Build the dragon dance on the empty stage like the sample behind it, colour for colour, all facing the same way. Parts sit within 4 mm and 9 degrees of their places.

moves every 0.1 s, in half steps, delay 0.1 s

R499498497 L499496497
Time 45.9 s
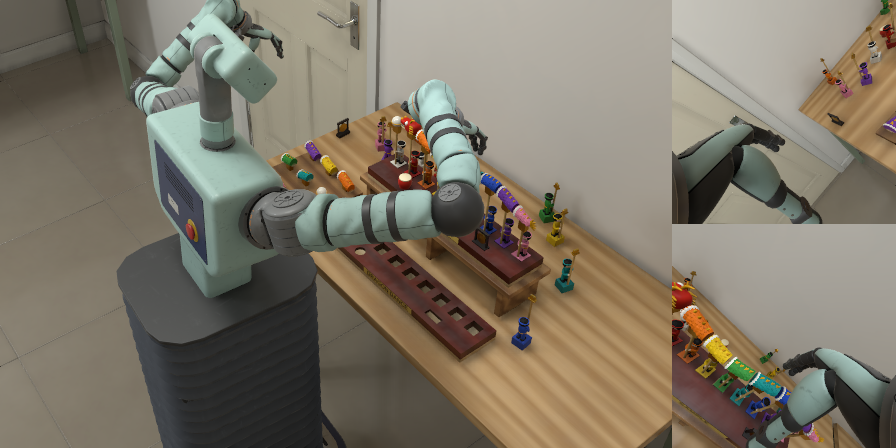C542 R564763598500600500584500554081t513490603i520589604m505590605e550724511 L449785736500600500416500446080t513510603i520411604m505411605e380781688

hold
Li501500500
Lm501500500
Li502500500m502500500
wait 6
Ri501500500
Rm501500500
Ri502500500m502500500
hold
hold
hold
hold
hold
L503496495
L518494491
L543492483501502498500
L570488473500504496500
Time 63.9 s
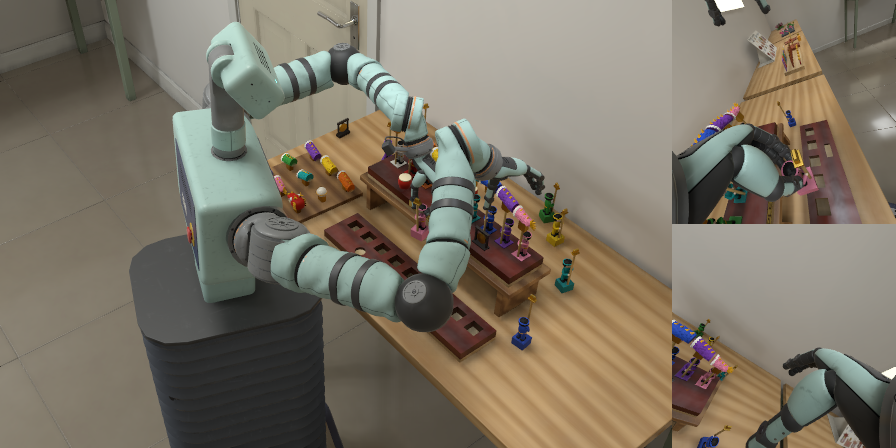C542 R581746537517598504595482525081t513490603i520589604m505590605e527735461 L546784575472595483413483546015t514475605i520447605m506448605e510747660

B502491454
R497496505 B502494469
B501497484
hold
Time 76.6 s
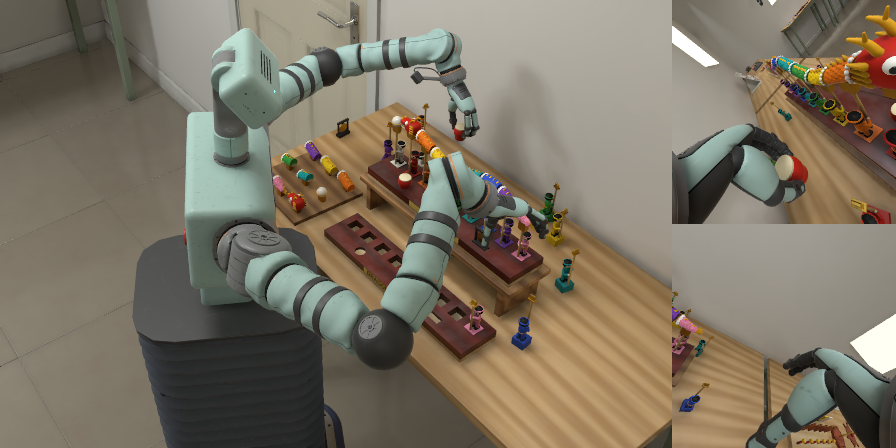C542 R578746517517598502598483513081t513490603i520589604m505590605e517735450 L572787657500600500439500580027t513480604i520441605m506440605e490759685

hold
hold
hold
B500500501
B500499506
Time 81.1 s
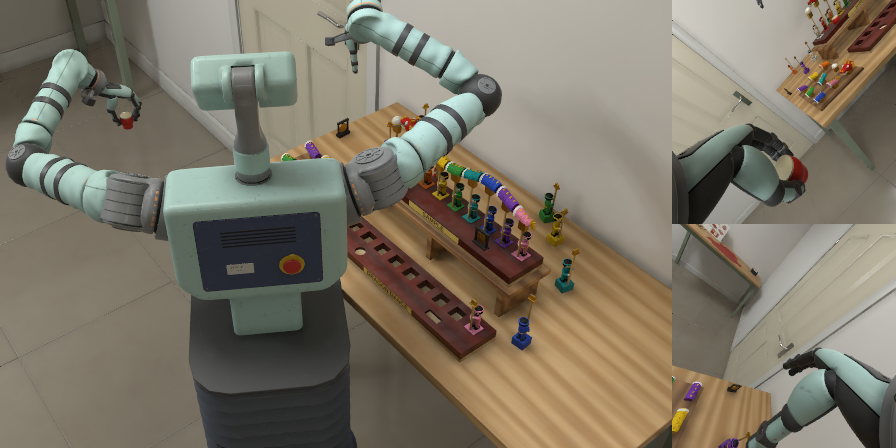C542 R508746674498598517489483598081t513490603i520589604m505590605e574735613 L368787670500600500420500441027t513480604i520441605m506440605e339759588

R501496498i500499500
R491496509499502493500t500506501i500491501m500494500
R479498526499506484500t500511501i500486501m500488500
R457510551498510471500t500512501i500486501m500488500
R438524568498510457500t500512500i500488500m500488500
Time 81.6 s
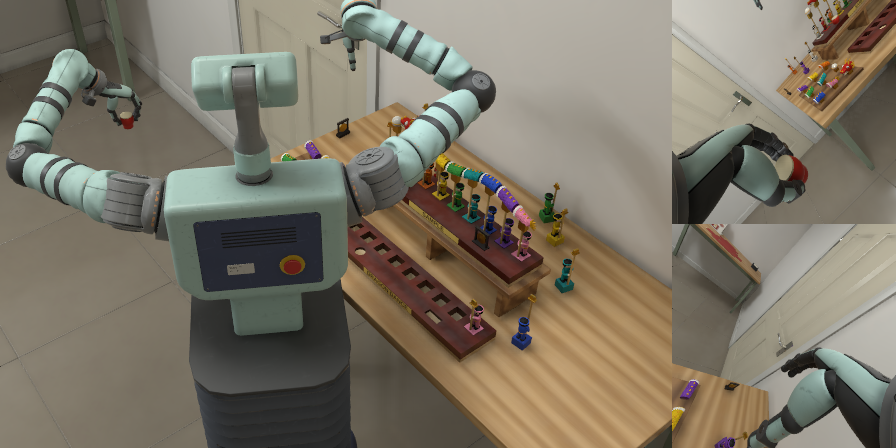C542 R505746679507598516490485598070t513497605i520578605m505581605e564734621 L369787670500600500420500441027t513480604i520441605m506440605e339759588

R425550571503508451500t500511500i500490500m500488500
R425576562508506453500t500511500i500497500m500489500
R445590543510502463500t500505500i500496500m500495500
R474594523511498472500t500504500m500497500
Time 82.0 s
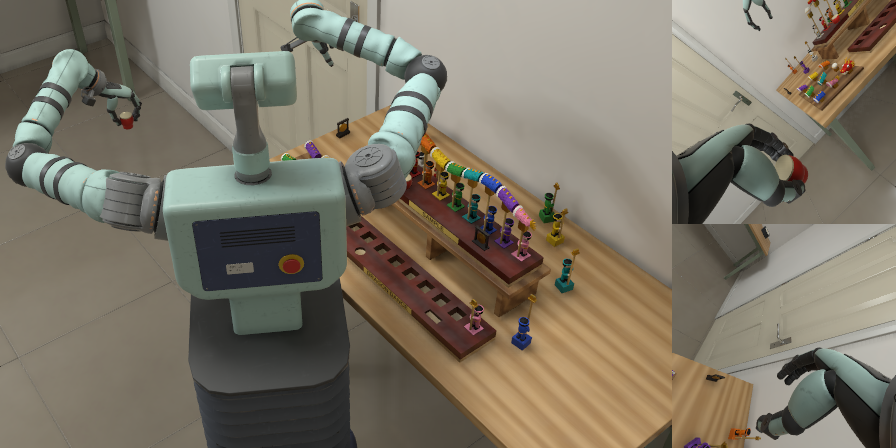C542 R490760694541590516491486599045t513510605i520568606m505568605e541738634 L368787671500600500419500441027t513480604i520441605m506440605e339759588

R525588503505498485500
R572578487t500501500
R606562476498502508500t500502500i500498500m500498500
R623548467495504515500t500501500i500500499m500499500
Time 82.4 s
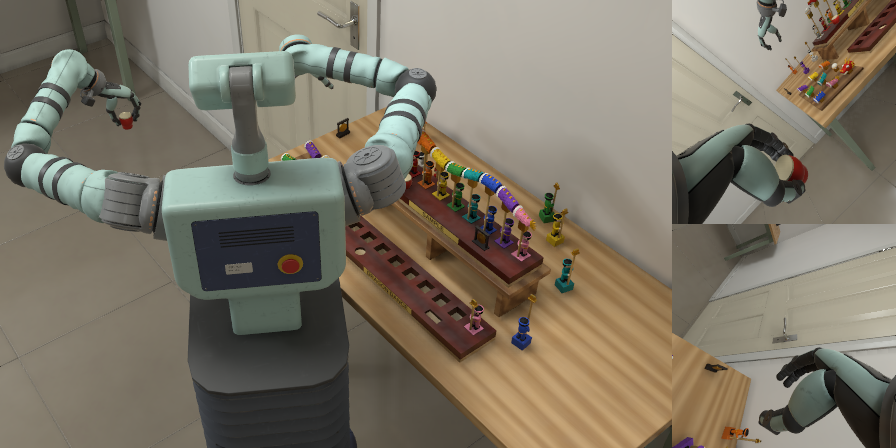C542 R499778694549585519489484598041t513512605i520565606m505566605e552747630 L368787670500600500419500441027t513480604i520441605m506440605e339759588

R628538462492504518500
R628534462489506519500i500501500
R627542468483512523500
R621554477475516526500
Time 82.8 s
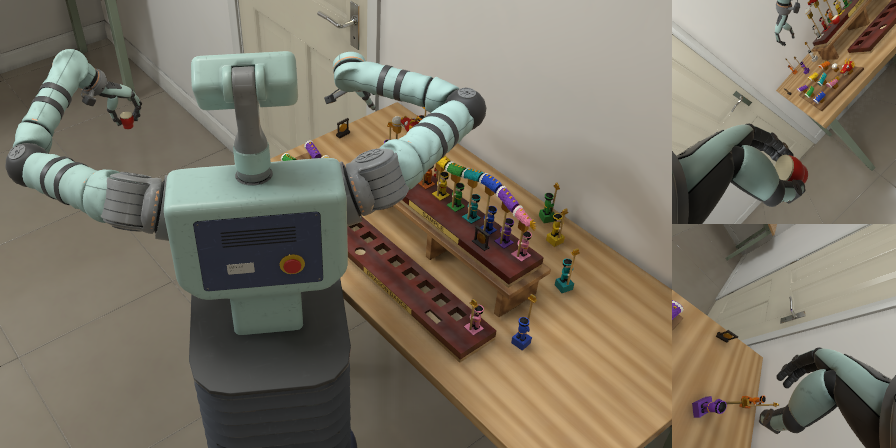C542 R527788687537592511495490599040t513513605i520565605m505565605e575748613 L368787670500600500419500441027t513480604i520441605m506440605e339759588

R610568487467520529500
R594578497462524531500
R565578508463522527500
R538568513468518522500
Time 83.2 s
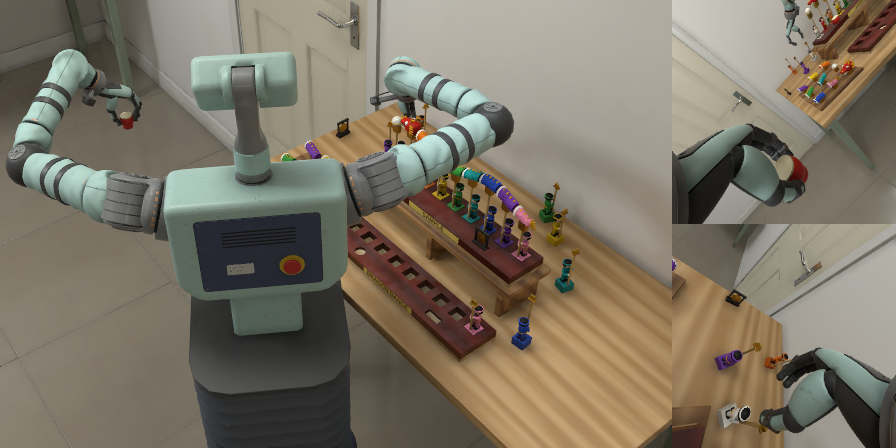C542 R549805684515597482511517598040t513513605i520565605m505565605e580751607 L368787670500600500420500441027t513480604i520441605m506440605e339759588

R520546509475514515500
R509526504485508509500
R502508501494504504500
hold
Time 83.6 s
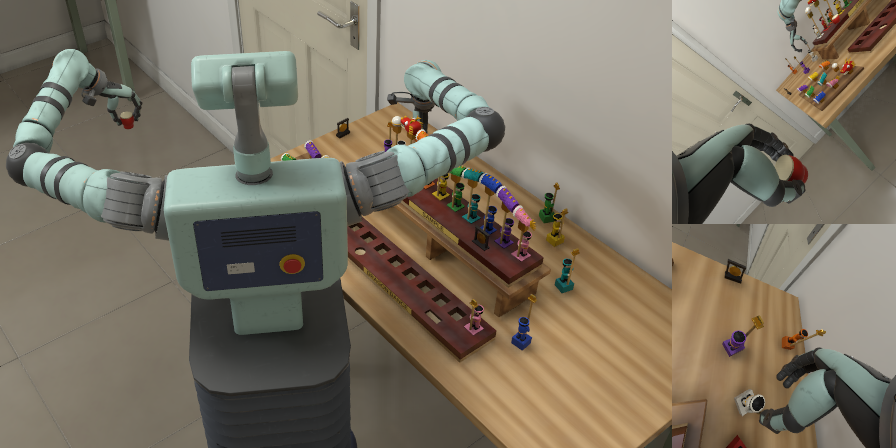C542 R553815686502594465516535592040t513513605i520565605m505565605e577755611 L368787670500600500419500441027t513480604i520441605m506440605e339759588

R499496497
hold
R501498498
hold
hold
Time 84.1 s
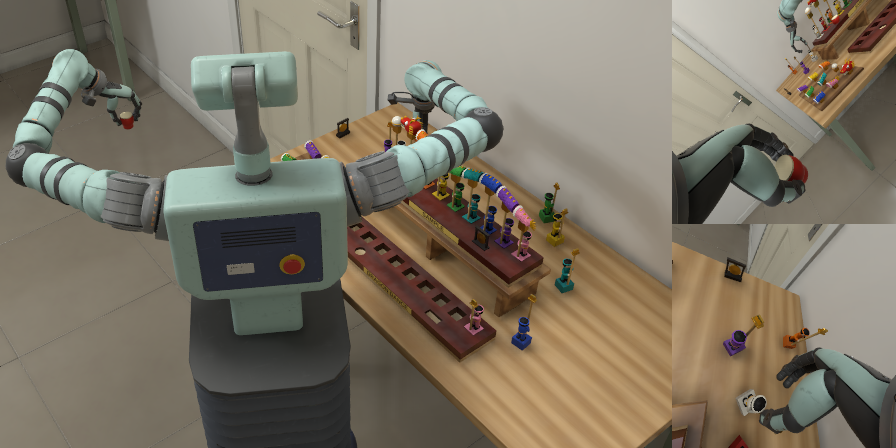C542 R553815686502594465516534592040t513513605i520565605m505565605e577755611 L368787670500600500419500441027t513480604i520441605m506440605e339759588

hold
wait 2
R500498500 Lt502490498i499504499m500506497
hold
hold
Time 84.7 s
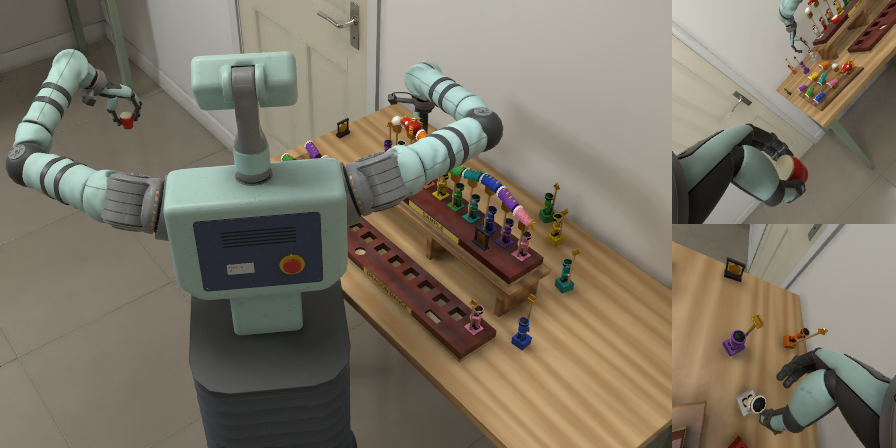C542 R553815686502594465516534592040t513513605i520565605m505565605e577756611 L368787670500600500419500441027t514480604i520441605m506441604e339759588

hold
R501522487t500506500i500494500m500494500 L516496490500502500500
R501546478t500511500i500489500m500489500 L535494481500506500500
R501546478t500512500i500488500m500488500 L563496468500512500500t499490498m499505499
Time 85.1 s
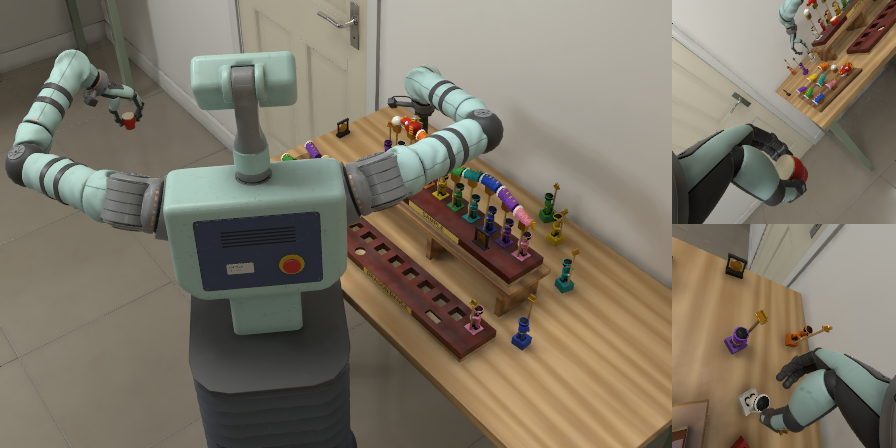C542 R553819685502594465517534592034t513516605i520562605m505562605e577756611 L371787669500600500419500442027t514481604i520441605m506441604e339759588

R501536483t500503499i500499499m500499499 L591502456500516500500
R501518489t500507498i500497499m500497498 L608510447500516500500
Rt500500499i500499500m500499500 L616516444501518498500
R501498498t500503500i500496500m500496500 L620522441501518498500
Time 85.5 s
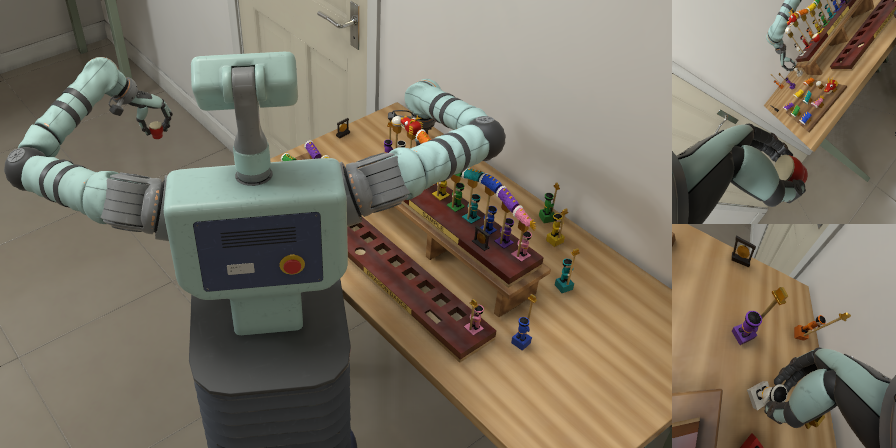C542 R553825682502594465516534592019t513524604i520555605m505556605e578760609 L395789658499600501412500453027t513480604i520441605m505441605e339762587

Rt500505499i500497499m500495499 L618526440498518499500
Ri500497499m500496499 L617530442499518497500
L619532443501516498500
Rt500507498m500496499 L619532443501516498500
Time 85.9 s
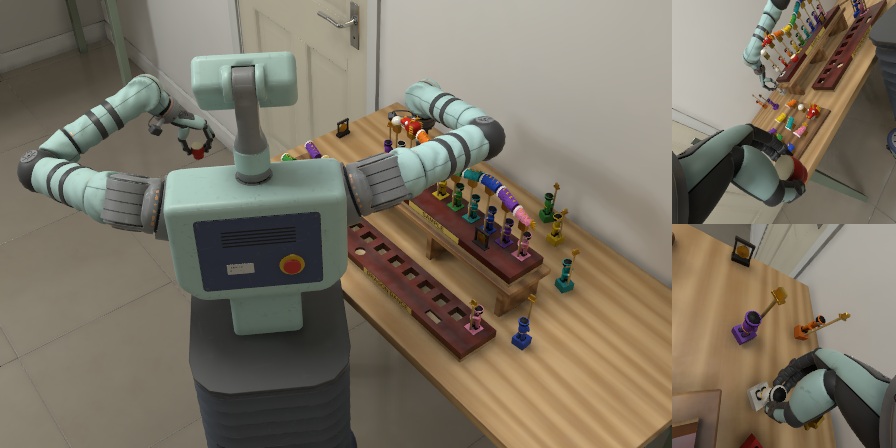C542 R553825682502594465516534592017t513523604i520552604m505554605e578760609 L421796646499600501406500465027t513480604i520441605m505441605e344767593

R499496497t501508498i499498500 L619530443499518497500
R499482497t501509498i499497500m500495499 L619530443498518499500e566542548
R497462497 L617532442500518500500
R493430497500502500500t500508498i499495498m500495498 L615530441501516498500
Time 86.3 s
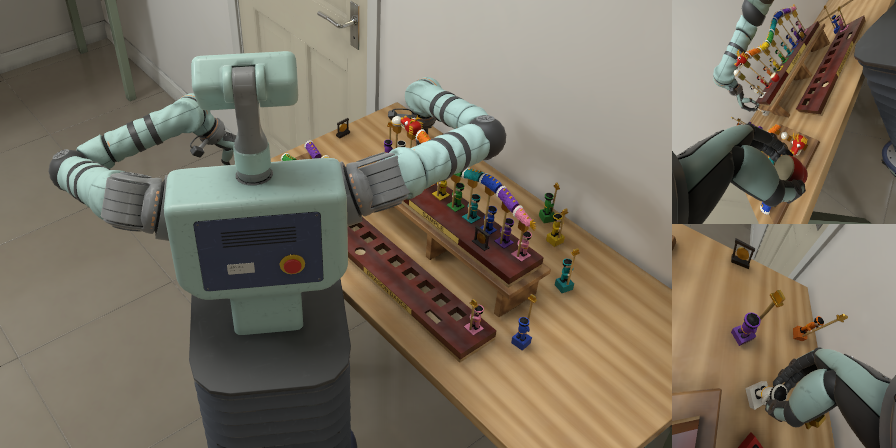C542 R553822682502594465516534592015t513525604i520553605m505553605e579758609 L447804633499600501402499478027t513480604i520441605m505441605e358775604

R484402497500506500500i499494498m500494498 L615530441501516498500
R470384497500508500500t500509498 L613530442501518498500
R453382496499508502500i500496499 L612532444501518498500e603540525
R433398493500510500500 L612532444501516498500e607540516
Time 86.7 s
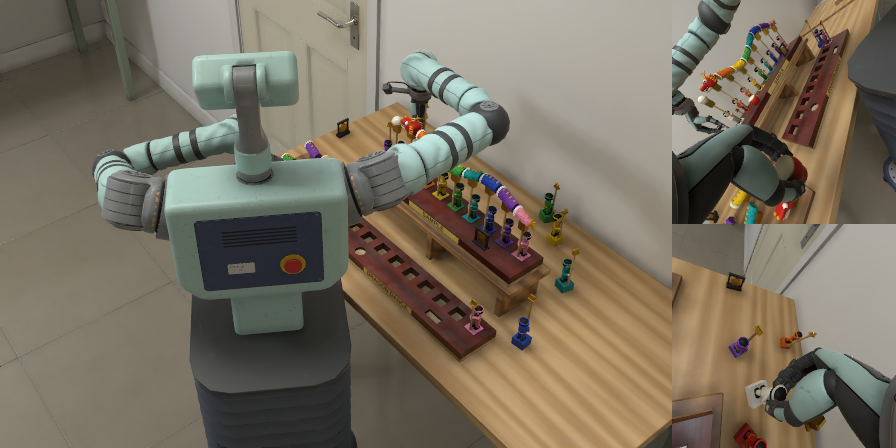C542 R547799682500594465521534592015t513525604i520552605m506552605e578747610 L473812621500600501400500491027t513480604i520441605m505441605e379783612

R413422493500514500500 L614534445501518498500e610534509
R392456494500516500500 L611538446501518498500e610532500
R376486491500516500500 L607540446501518498500e606530490
R372502491499516502500 L592540452501516498500
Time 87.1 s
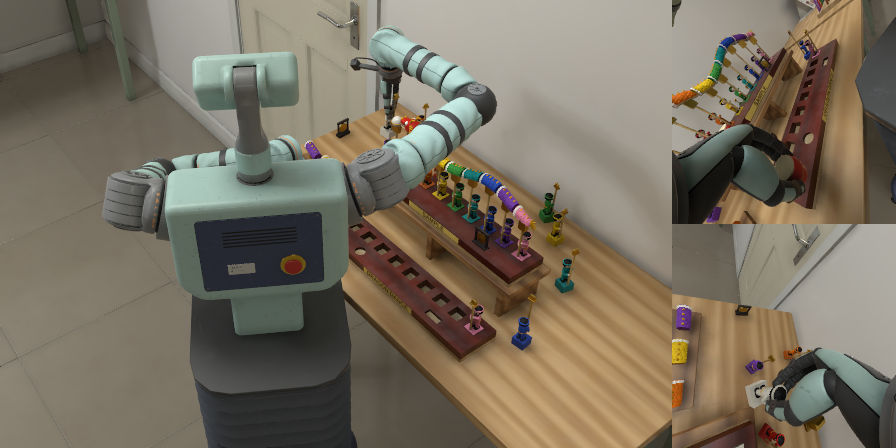C542 R528789681496594466530534589015t513525604i520552605m506553605e572743616 L495819611500600501400500503027t513480604i520441605m505441605e398788613

R370506491499516502500 L578538461501514498500
R370506491500516500500 L550528472501512498500
R368506490500516500500 L527516484t499490498e528498496
R370506491500516500500 L510508492501502498500e513494501
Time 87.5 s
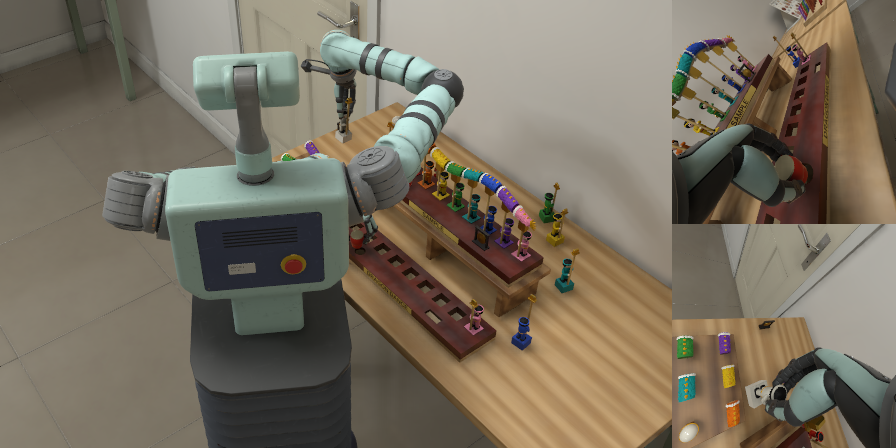C542 R495791679492594466542534584015t513525604i520552605m506553605e550741631 L511827603500600501401500513027t513480604i520441605m505441605e416792610

R376508491502516501500
R392510490502516501500
R414508491501514503500
R441506495501510503500 L501498498
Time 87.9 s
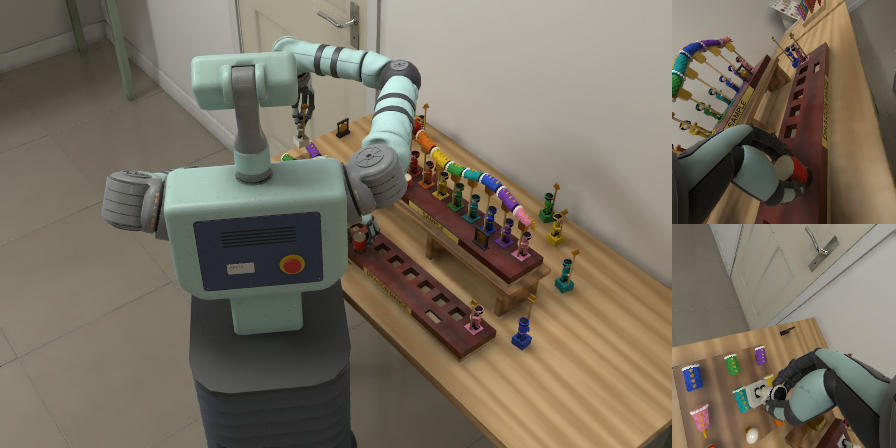C542 R471794677487594467552534578015t513525604i520552605m506553605e530740637 L511828603501600501401500514027t512480604i520441605m505440605e416791610

R465504495502506501500
R485500495
hold
hold
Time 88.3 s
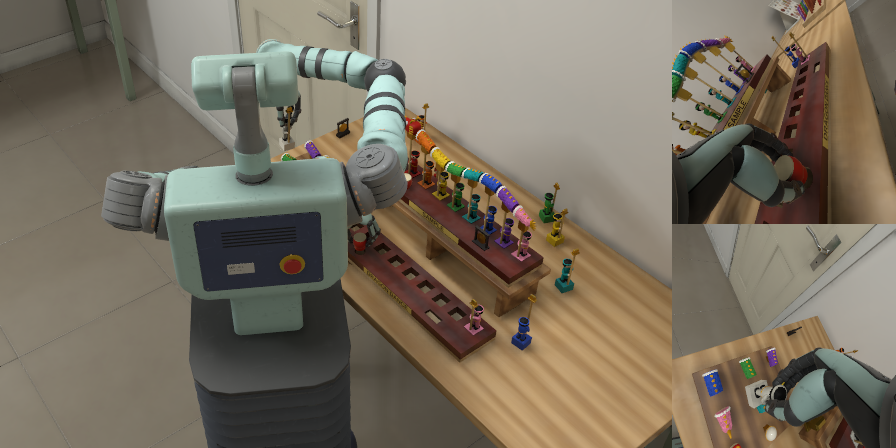C542 R466795677486594468554534577015t513525604i520552605m506553605e526740637 L512828603501600501401500514027t512480604i520441605m505440605e416791610

hold
hold
R497496497 L496498498
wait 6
L499500497
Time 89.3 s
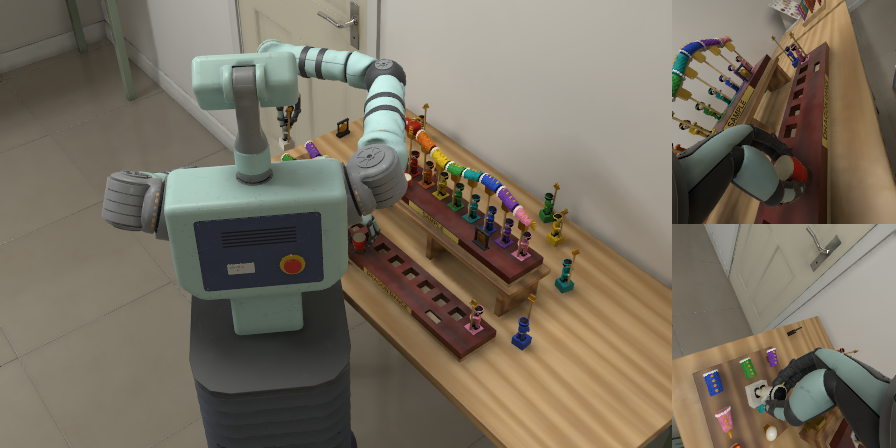C542 R466795677486594468554534577015t513525604i520552605m506553605e526740637 L511828603501600501401500513027t512480604i520441605m505440605e416792610

L499504497497500501500
L501506498495500502500e504490506
L501506498497500503500e505486509
L500506500e501488507
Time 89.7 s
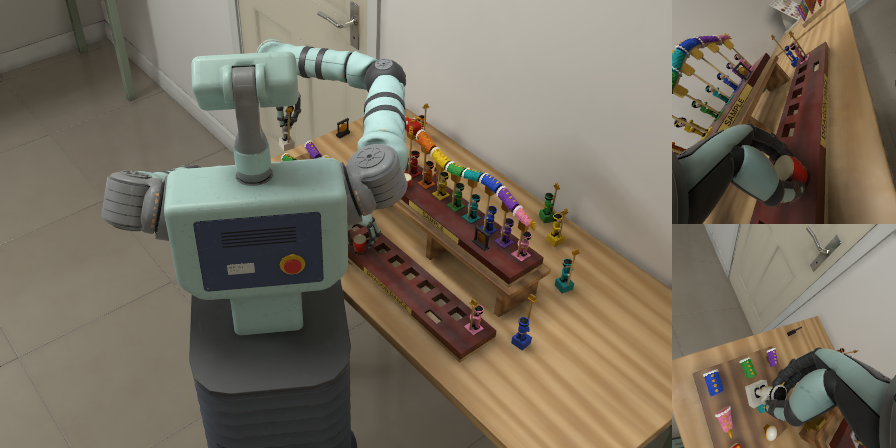C542 R466795677486594468554534577015t513525604i520552605m506553605e526740637 L512830603499600499401499514027t512480604i520441605m505440605e417790611

L500506500t501490498e500492504
L499506497e499498502
L497504497
L499504497
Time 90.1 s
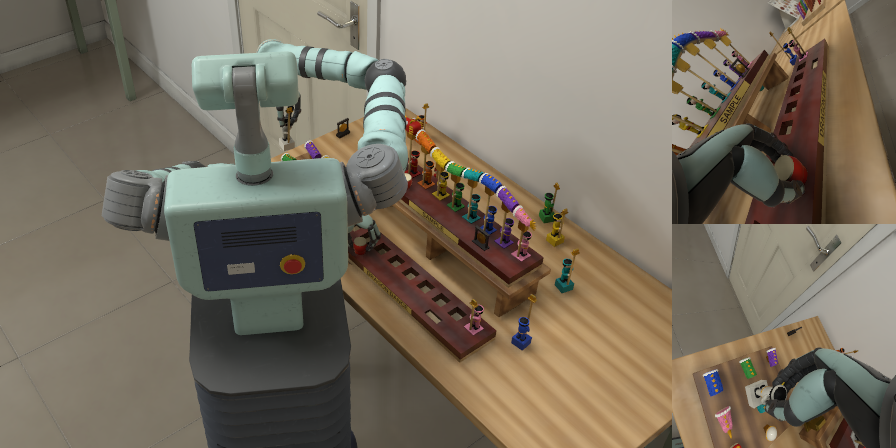C542 R466795677486594468554534577015t513525604i520552605m506553605e526740637 L512832603499600499401499513027t512480604i520441605m505440605e417789611

L499504497
hold
hold
L498500499i500503500m501504499
L498502499t501496500i500501500m500502500
